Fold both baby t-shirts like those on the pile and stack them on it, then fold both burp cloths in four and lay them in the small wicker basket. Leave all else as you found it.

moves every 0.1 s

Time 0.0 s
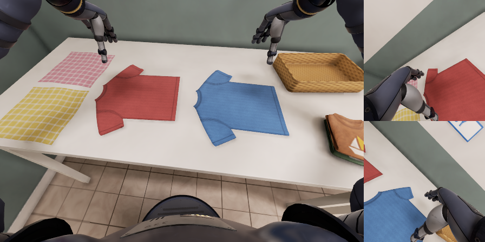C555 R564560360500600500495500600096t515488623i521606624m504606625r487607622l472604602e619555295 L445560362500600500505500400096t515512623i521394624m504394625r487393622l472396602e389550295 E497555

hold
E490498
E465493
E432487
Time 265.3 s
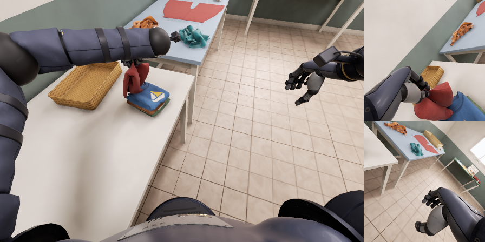C555 R588579332500600500504500600051t515514624i521579625m504579625r488580621l472582609e640552250 L455586383467592520563538432000t513460625i522448626m504446627r487453622l472451609e421538311 E495555

L508502501499503501500
L510503501500502501500
L511504501500502502500
L512504500
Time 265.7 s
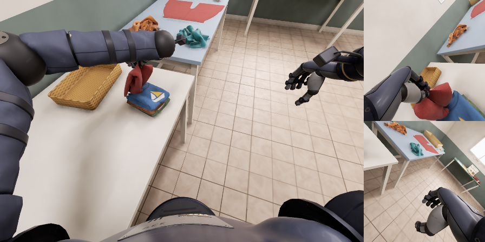C555 R588579332500600500504500600051t515514624i521579625m504579625r488580621l472582609e640552250 L459588383465591521560539430000t513460625i522448626m504446627r487453622l472451609e424539312 E495555

L512504499500501501500
L512505498
L511506497501500501500e509502502
L510507496502500501500e509501502
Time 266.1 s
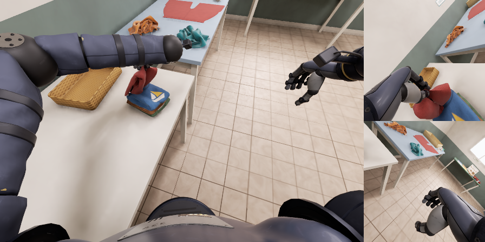C555 R588579332500600500504500600051t515514624i521579625m504579625r488580621l472582609e640552250 L464590383464591521559540429000t513460625i522448626m504446627r487453622l472451609e428540313 E495555

L510507496502499501500
L508506496501499501500
L507506496501499502500
L505505497501498501500
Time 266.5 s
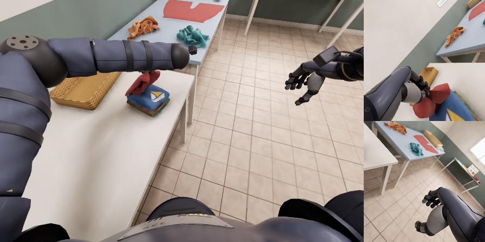C555 R588579332500600500504500600051t515514624i521579625m504579625r488580621l472582609e640552250 L468593381462590523559543431000t513460625i522448626m504446627r487453622l472451609e432542314 E495555

L504504498501498501500
hold
L501500499
hold
hold
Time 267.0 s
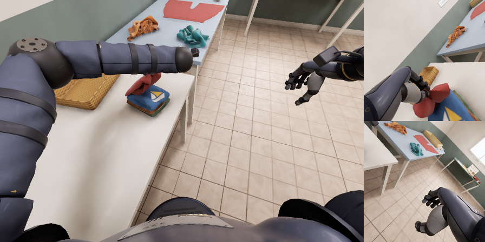C555 R588579332500600500504500600051t515514624i521579625m504579625r488580621l472582609e640552250 L469594380461589523559544433000t513460625i522448626m504446627r487453622l472451609e434543314 E495555

L500500500
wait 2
L501502497
L502504495501499500500
L504506493502498500500
L505508491502497500500
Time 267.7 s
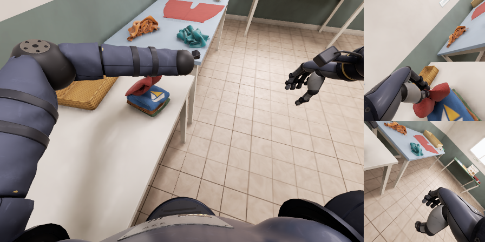C555 R588579332500600500504500600051t515514624i521579625m504579625r488580621l472582609e640552250 L470596379460589524560545434000t513460625i522448626m504446627r487453622l472451609e435544315 E495555

L506510490502497500500
L506511489502497501500
L506513489502497501500
L506513489502496500500
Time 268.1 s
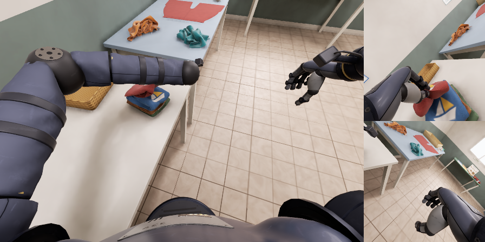C555 R588579332500600500504500600051t515514624i521579625m504579625r488580621l472582609e640552250 L472601374459588525563547438000t513460625i522448626m504446627r487453622l472451609e438548315 E495555

L506513489502496500500e510508501
L506513490502497501500
L505512492502497501500
L504511493502497500500
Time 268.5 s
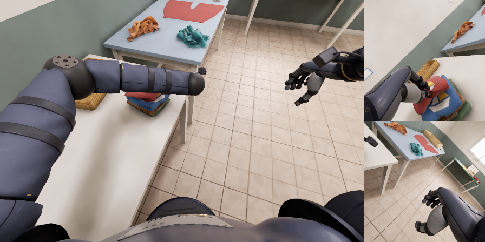C555 R588579332500600500504500600051t515514624i521579625m504579625r488580621l472582609e640553250 L475607370457586525566550443000t513460625i522448626m504446627r487453622l472451609e441552315 E495555

L503508495502498500500e506502500
L502507496501499501500e506499500
hold
hold
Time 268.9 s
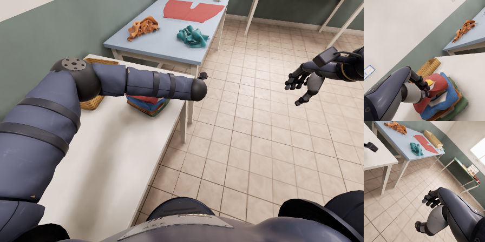C555 R588579332500600500504500600051t515514624i521579625m504579625r488580621l472582609e640553250 L476610368455586526566551446000t513460625i522448626m504445627r487453622l472451609e444553315 E495555

L500500500
hold
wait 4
L501500499
hold
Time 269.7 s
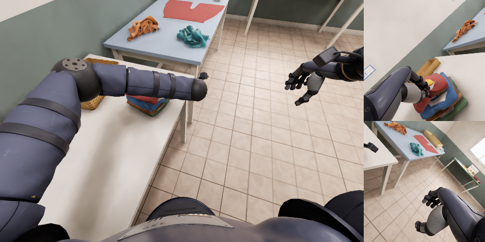C555 R588579332500600500504500600051t515514624i521579625m504579625r488580621l472582609e640553250 L476610368455586526566551446000t513460625i522448626m504445627r487453622l472451609e444553315 E495555

L500500500
hold
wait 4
L500502499
L501505499
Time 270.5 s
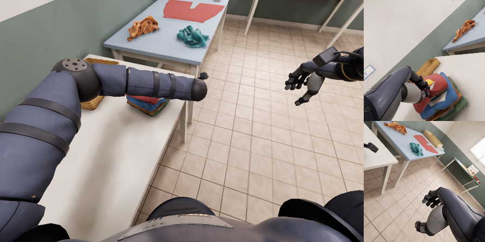C555 R588579332500600500504500600051t515514624i521579625m504579625r488580621l472582609e640553250 L476610368455586526566551446000t513460625i522448626m504445627r487453622l472451609e444554315 E495555

L501507499
L501507499
L501507499
L501506499
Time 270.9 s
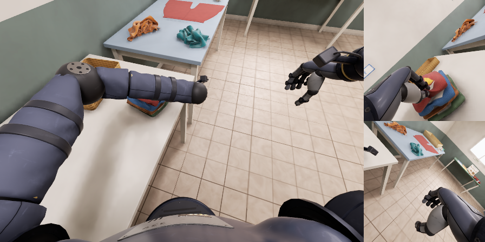C555 R588579332500600500504500600051t515514624i521579625m504579625r488580621l472582609e640553250 L477613367455586526566551446000t513460625i522448626m504445627r487453622l472451609e445556315 E495555

hold
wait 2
Lt504481493i498511496m500507497r500498500l500499500
Lt503495497i499500499m500499498r500490501l499492501
Lt502509499i499488500m500490498r500485500l499483501
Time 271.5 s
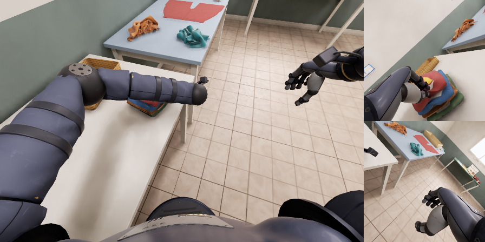C555 R588579332500600500504500600051t515514624i521579625m504579625r488580621l472582609e640553250 L477614367455586526566551446000t513460625i522447626m504445627r487450622l472448609e445556315 E495555

Lt502515499i499485499m500490498r500485500l500482500
Lt501517500i499485499m500488499r501491499l501488499
Lt500509500i500492499m500493500r500492500l501494499
Li500498500m500497500r500495500l501497500
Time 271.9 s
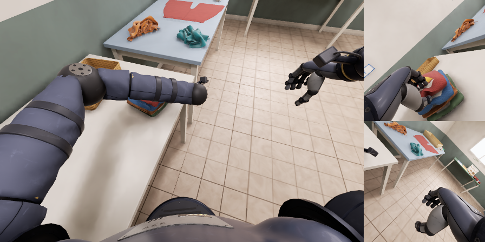C555 R588579332500600500504500600051t515514624i521579625m504579625r488580621l472582609e640553250 L477614367455586526566551446029t515475624i521431625m504432625r488435622l472431609e445556315 E495555

Lt500499500
hold
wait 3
L500499499
hold
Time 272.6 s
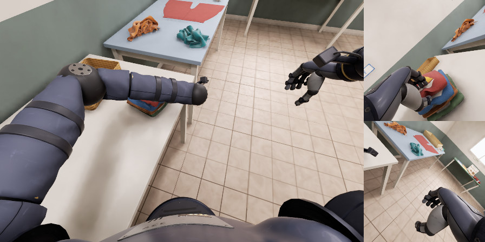C555 R588579332500600500504500600051t515514624i521579625m504579625r488580621l472582609e640553250 L477614367455586526566551446028t515475624i521432625m504431625r487431622l473429609e445556315 E495555

hold
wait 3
L503495498t500503500i500497500m500497500r500497500l500497500e505493501
L507491496e508489501
L509486495e507483500
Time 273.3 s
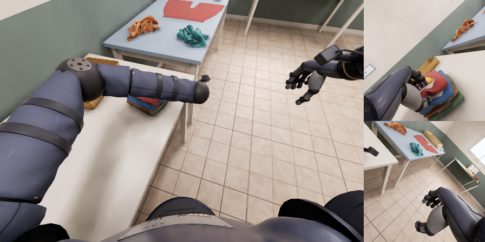C555 R588578332500600500504500600051t515514624i521579625m504579625r488580621l472582609e640552250 L478611366455586526566551446032t515476624i521430625m504429625r487429622l472427609e447553315 E495555

Re501496499 L509482494500500499500e509479500
L510480493499500498500e506478499
L510479494498501497500e502481499
L508477496497501496500e498482499
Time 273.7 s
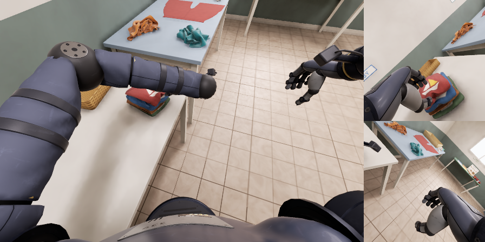C555 R588578332500600500504500600051t515514624i521579625m504579625r488580621l472582609e640552250 L483603364458587526567549444034t515477624i521429625m504429625r487428622l472426609e449544315 E495555

L505479497496501495500
L504483497496501495500
L503486498497501496500
L501493499498501498500
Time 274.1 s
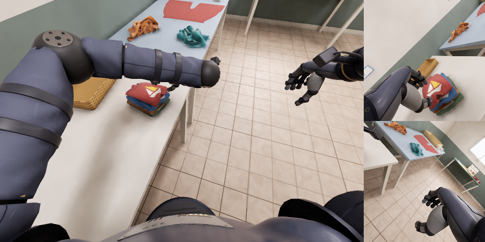C555 R588579332500600500504500600051t515514624i521579625m504579625r488580621l472582609e640552250 L485596362465591521570541441034t515477624i521429625m504429625r487428622l472426609e446539315 E495555

hold
L500500500
hold
Li500499500m500500501
Lt515493501i501489501m500495502r500499500
Lt539476493i502467497m499475504r499488502l499496500
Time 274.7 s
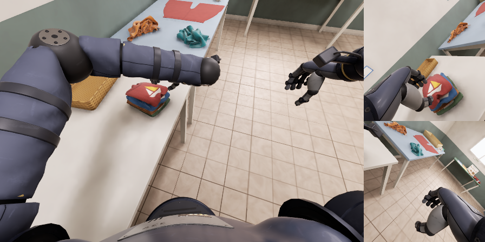C555 R588579332500600500504500600051t515514624i521579625m504579625r488580621l472582609e640552250 L485595362465591521569540440036t524474625i521422626m504425626r487428622l472426609e446539315 E495555

Lt550456478i504447486m500450498r498466500l494482497
Lt536442462i505444474m500438485r496440484l490466489
Lt503440455i503465478m501451479r497446479l491463482
Lt486459469i502483485r498469482l494471480
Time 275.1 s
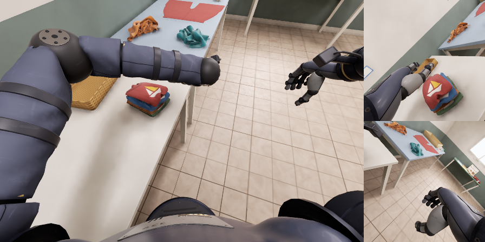C555 R588579332500600500504500600051t515514624i521579625m504579625r488580621l472582609e640552250 L485595362465591521569540440033t567407582i526362602m504357612r483365607l462388596e446539315 E495555

Lt487481486i501493492m500489491r499490492l497485487
Lt493494495m500492492r499493493l498493493
L499500500t498498499i500498498r499494494l499497497
L496502502501500501500t498500501
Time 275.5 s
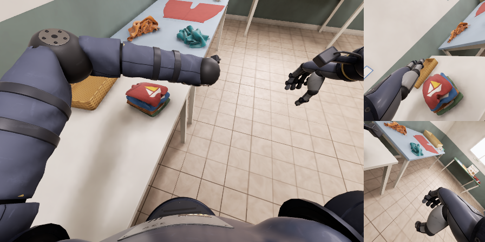C555 R588579332500600500504500600051t515514624i521579625m504579625r488580621l472582609e640552250 L485595362465591521569541440029t556396573i527357596m504348603r482356599l460377585e446539315 E495555

L491505504502500501500r500499498e498498500
L488508506503500501500t500500501m500499499l500500499e496494499
L486510508504500502500e497499500
L484513509504500502500l500500499e494506501
